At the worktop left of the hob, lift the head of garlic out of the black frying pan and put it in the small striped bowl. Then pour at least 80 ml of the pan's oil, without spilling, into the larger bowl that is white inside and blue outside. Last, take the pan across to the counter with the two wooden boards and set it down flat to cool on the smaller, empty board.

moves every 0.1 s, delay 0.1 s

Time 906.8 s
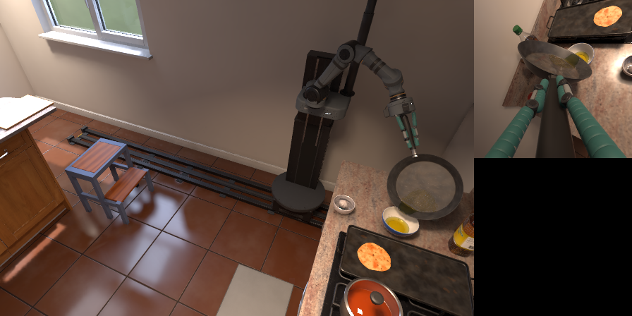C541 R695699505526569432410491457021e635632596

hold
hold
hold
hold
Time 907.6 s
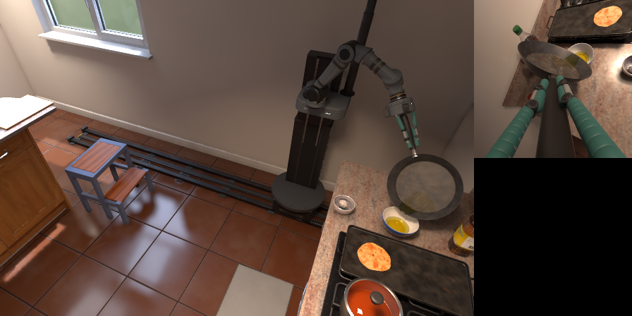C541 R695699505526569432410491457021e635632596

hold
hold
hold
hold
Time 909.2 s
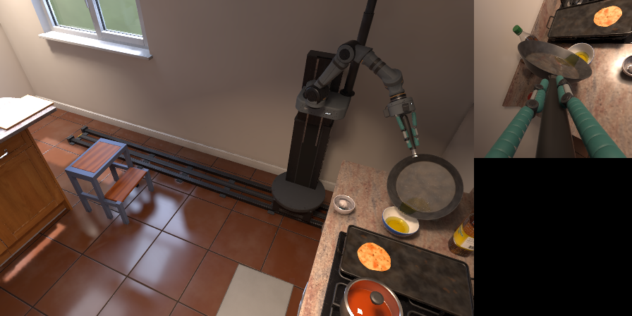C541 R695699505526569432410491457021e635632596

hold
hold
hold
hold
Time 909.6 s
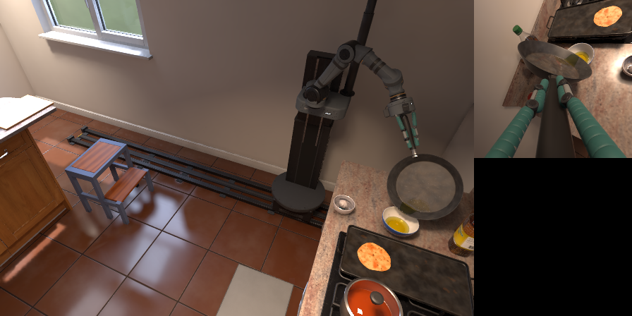C541 R695699505526569432410491457021e635632596

hold
hold
hold
hold
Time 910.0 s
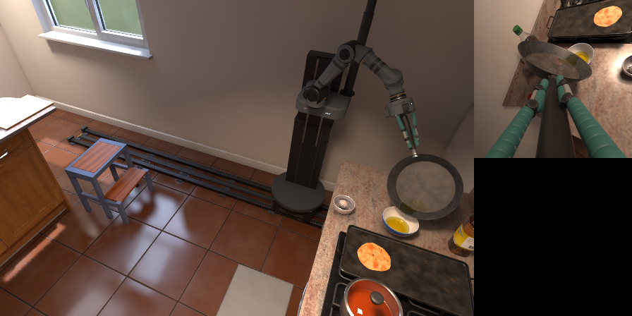C541 R695699505526569432410491457021e635632596

hold
hold
hold
hold
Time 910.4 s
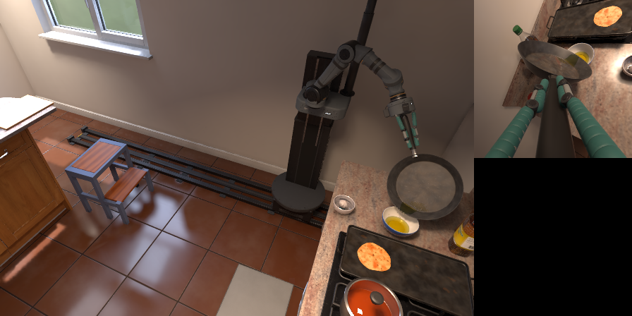C541 R695699505526569432410491457021e635632596

hold
hold
hold
hold
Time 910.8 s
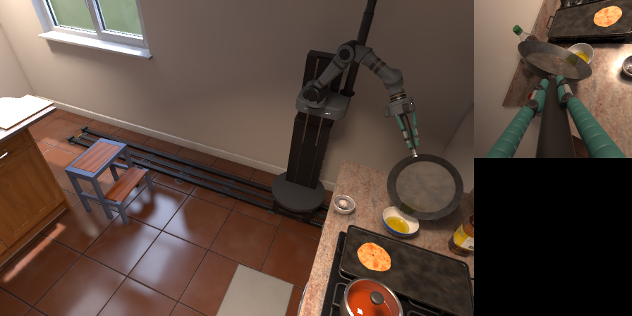C541 R695699505526569432410491457021e635632596

hold
hold
hold
hold
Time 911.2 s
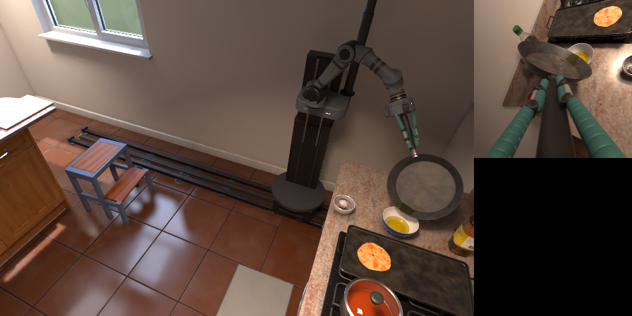C541 R695699505526569432410491457021e635632596

hold
hold
hold
hold
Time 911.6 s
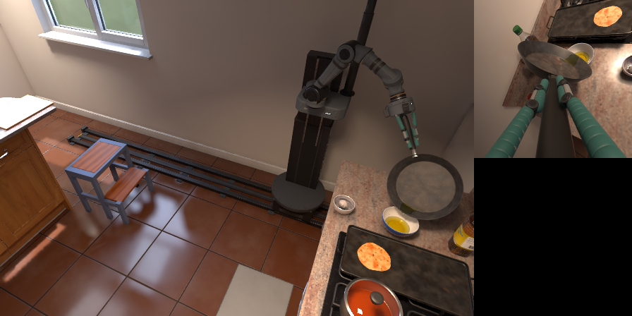C541 R695699505526569432410491457021e635632596

hold
hold
hold
hold
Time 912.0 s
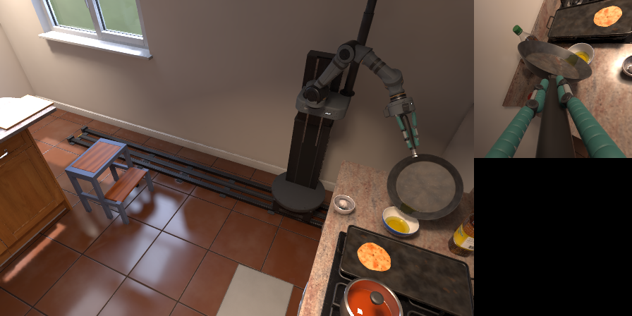C541 R695699505526569432410491457021e635632596

hold
hold
hold
hold
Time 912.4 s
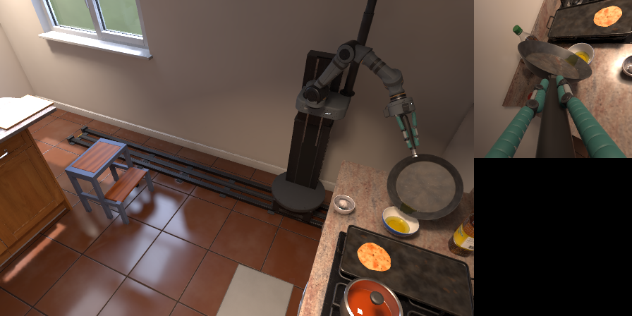C541 R695699505526569432410491457021e635632596

hold
hold
hold
hold
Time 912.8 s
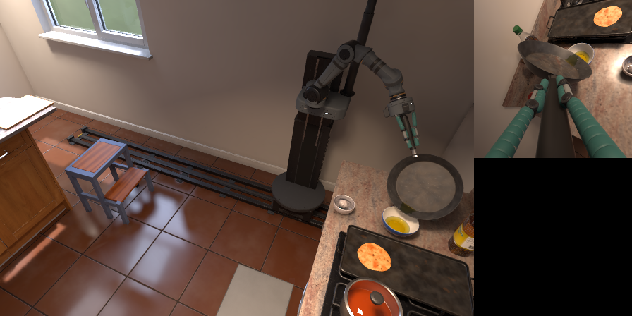C541 R695699505526569432410491457021e635632596

hold
hold
hold
hold
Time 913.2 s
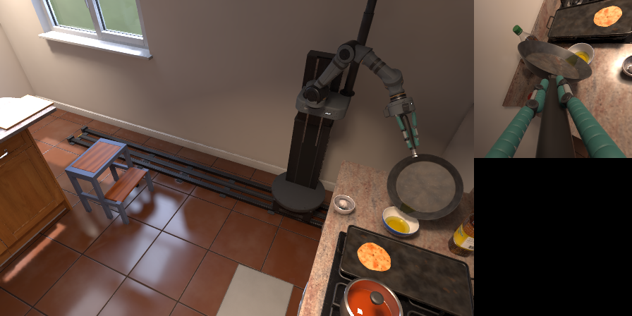C541 R695699505526569432410491457021e635632596

hold
hold
hold
hold
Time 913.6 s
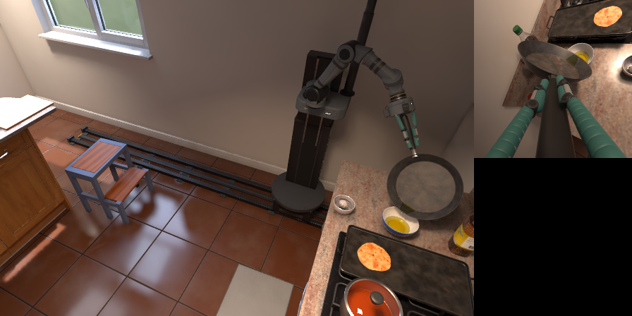C541 R695699505526569432410491457021e635632596

hold
hold
hold
hold
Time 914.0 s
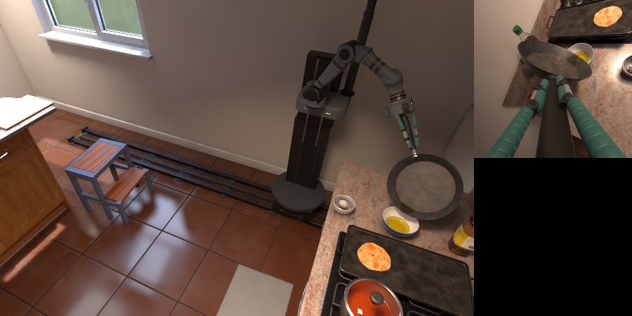C541 R695699505526569432410491457021e635632596

hold
hold
hold
hold
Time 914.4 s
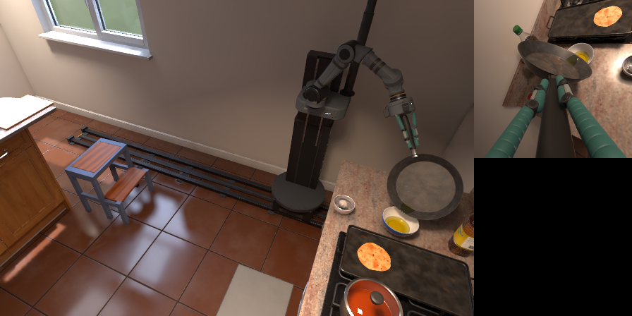C541 R695699505526569432410491457021e635632596

hold
hold
hold
hold
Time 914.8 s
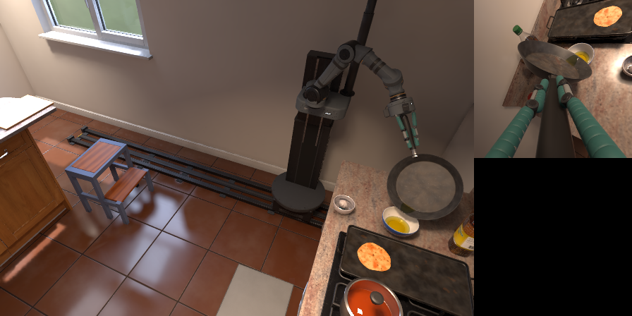C541 R695699505526569432410491457021e635632596

hold
hold
hold
hold
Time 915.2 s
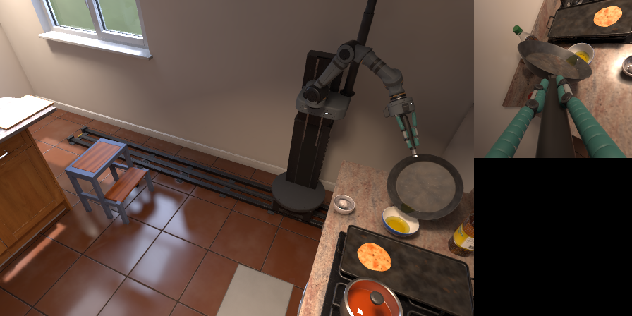C541 R695699505526569432410491457021e635632596

hold
hold
hold
hold
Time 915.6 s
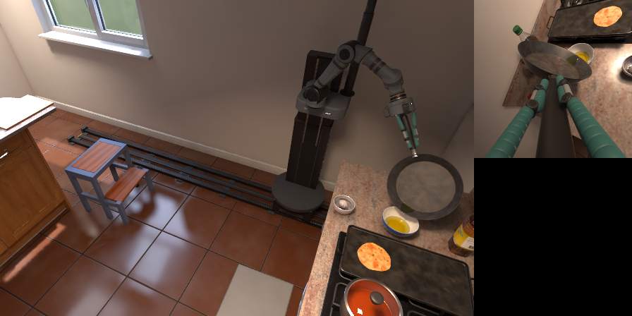C541 R695699505526569432410491457021e635632596

hold
hold
R497494498497500498500
R495493497497500497500
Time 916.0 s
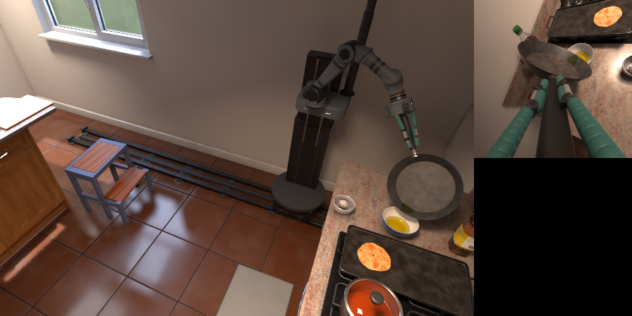C541 R695699505526569433410491456021e635632596

R493491496498501497500
R492491495498501497500
R493491495498500495500
R490490493497501495500
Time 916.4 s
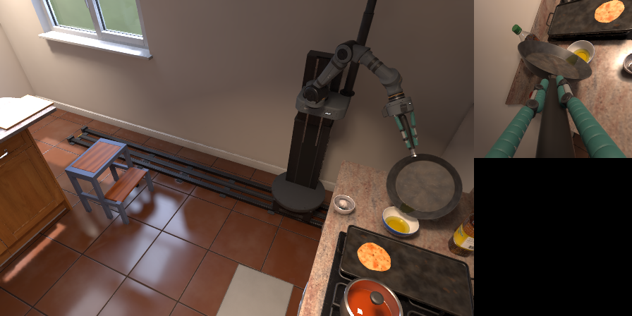C541 R693698504530570435411497455021e633632595

R489491494498502496500
R491492495498501496500
R493492494497501496500
R494493496
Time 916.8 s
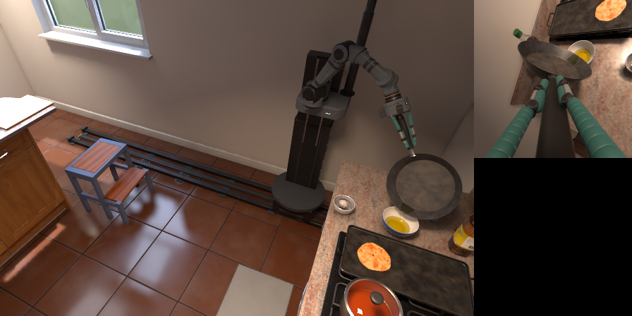C541 R689696502534570437411503455021e629632595

R495494497497501498500
hold
hold
hold
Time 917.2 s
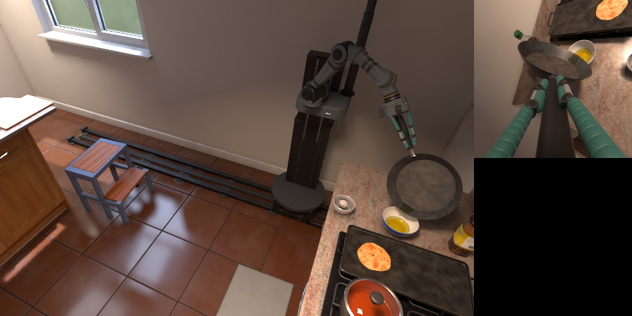C541 R688696501534570437410504456021e628632594

hold
hold
hold
hold
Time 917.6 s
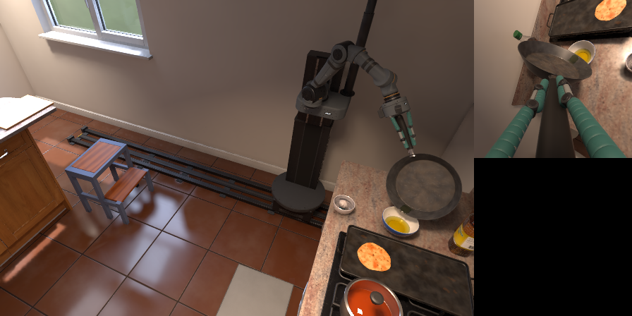C541 R688696501534570437410504457021e628632594

hold
hold
hold
hold
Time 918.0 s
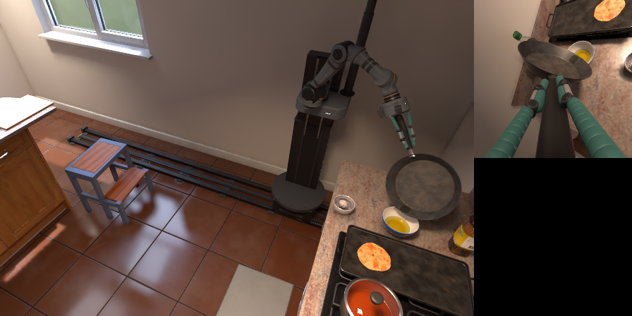C541 R688696501533570437410504457021e628632594

hold
hold
hold
hold
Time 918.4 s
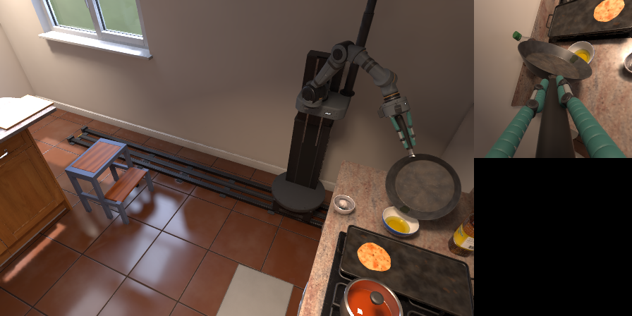C541 R688696501533570437410504457021e628632594

hold
hold
hold
hold
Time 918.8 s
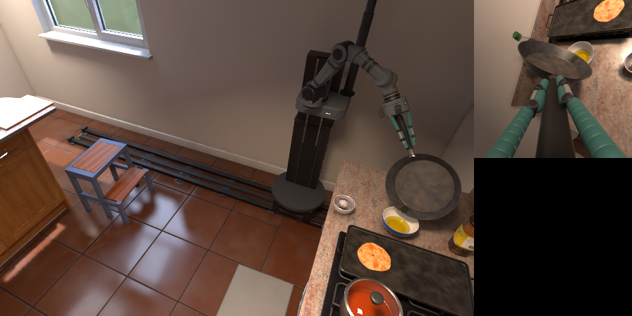C541 R688696501533570437410504457021e628632594

hold
hold
hold
hold
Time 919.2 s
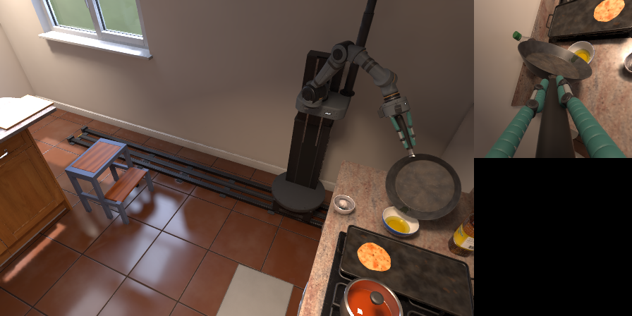C541 R688696501534570437410504456021e628632594

hold
hold
hold
hold
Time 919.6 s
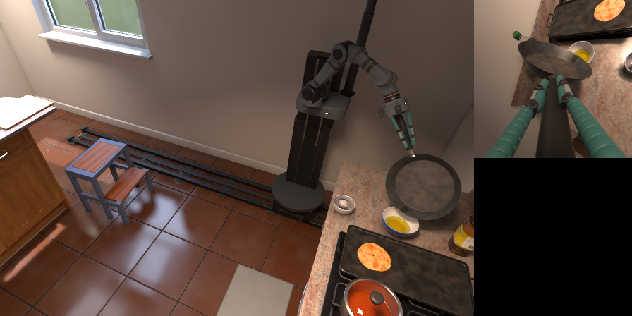C541 R688696501534570437410504456021e628632594

hold
hold
hold
hold
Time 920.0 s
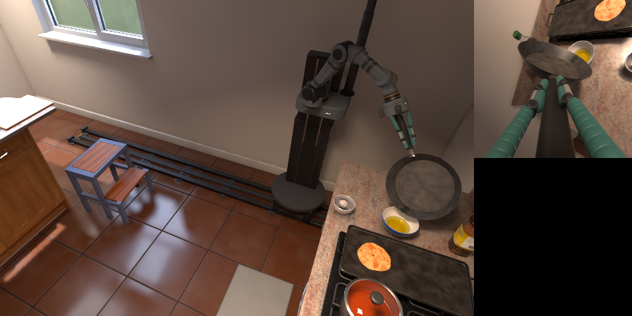C541 R688696501534570437410504456021e628632594

hold
hold
hold
hold
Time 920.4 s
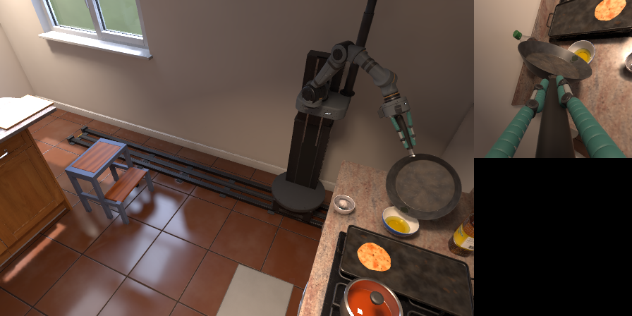C541 R688696501534570437410504456021e628632594

hold
hold
hold
hold
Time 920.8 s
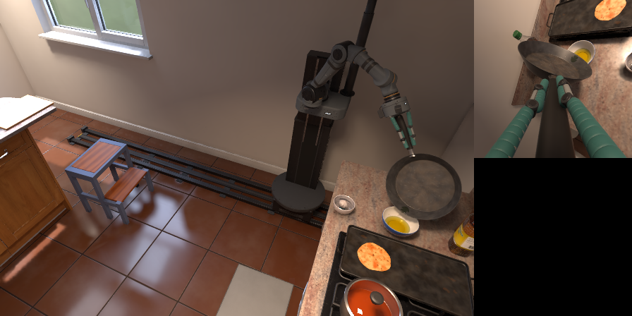C541 R688696501534570437410504456021e628632594

hold
hold
hold
hold
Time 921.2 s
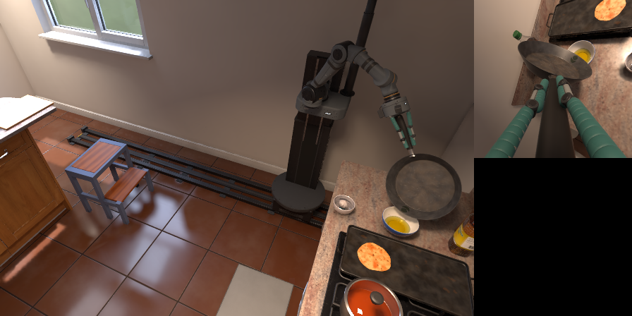C541 R688696501534570437410504456021e628632594

hold
hold
hold
hold
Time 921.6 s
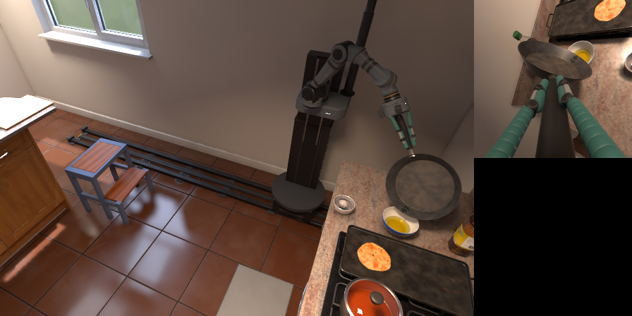C541 R688696501533570437410504457021e628632594

hold
hold
hold
hold
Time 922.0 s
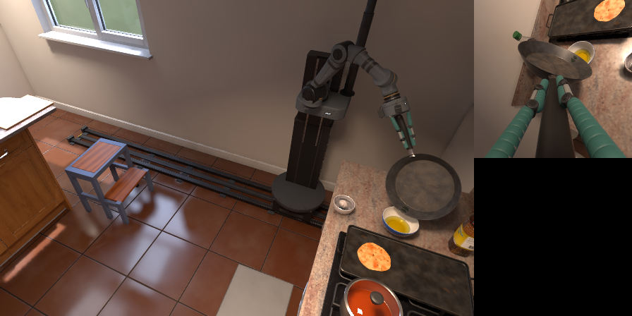C541 R688696501533570437410504457021e628632594

hold
hold
hold
R502498502495500500500
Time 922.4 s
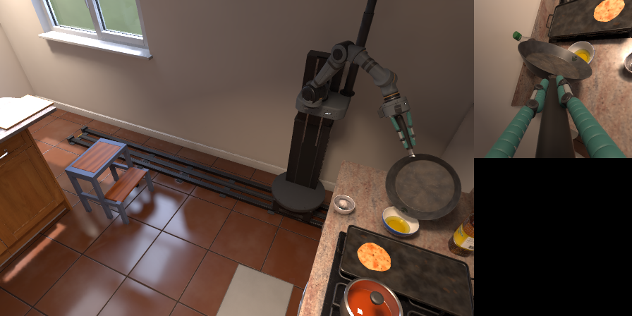C541 R688696501533570437410504457021e628632594

R506500505494500503500
R513503509493498505500
R519507514493497507500
R521510517490497510500
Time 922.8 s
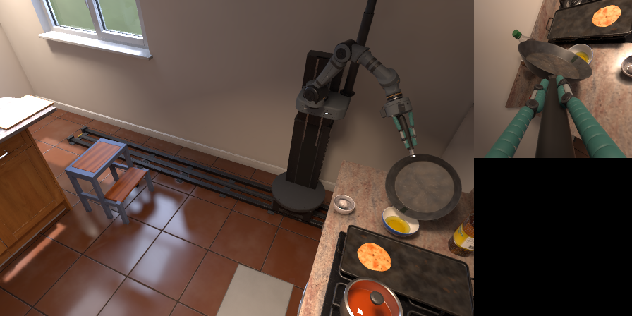C541 R692698503528568432410493457021e632632596

R524513520489496512500
R526515520489496512500
R524517519489498513500
R520519517487499513500
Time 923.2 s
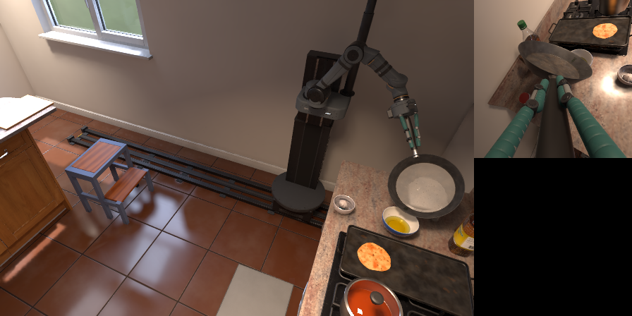C541 R702706512516562423415469457021e644634598

R517520515486499513500
R509519511487498512500
R499519505487499513500
R485518496486500514500
